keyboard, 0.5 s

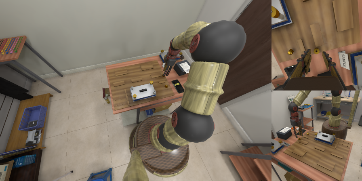R 265 683 556, 0 100 0, -4 0 100, 44. Camera 755, 0 88 47, 100 0 0

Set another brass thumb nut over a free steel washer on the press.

> a1 f7
